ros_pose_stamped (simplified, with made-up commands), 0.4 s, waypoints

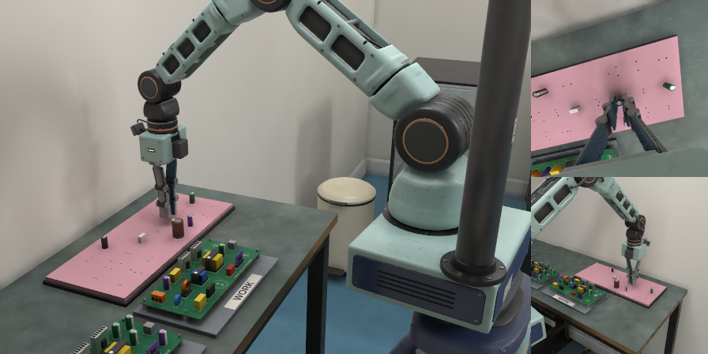R 607 -3 34, 1 0 -100, 15 -99 0, 12. Base. Camera -236 931 630, 49 -78 -39, -85 -53 0
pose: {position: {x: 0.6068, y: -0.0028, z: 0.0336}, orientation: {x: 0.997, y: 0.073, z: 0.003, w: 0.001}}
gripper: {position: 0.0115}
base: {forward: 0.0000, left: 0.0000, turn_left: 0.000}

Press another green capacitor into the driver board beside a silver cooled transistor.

pose: {position: {x: 0.5730, y: 0.0117, z: 0.0740}, orientation: {x: 0.972, y: 0.233, z: 0.005, w: 0.001}}
gripper: {position: 0.0000}
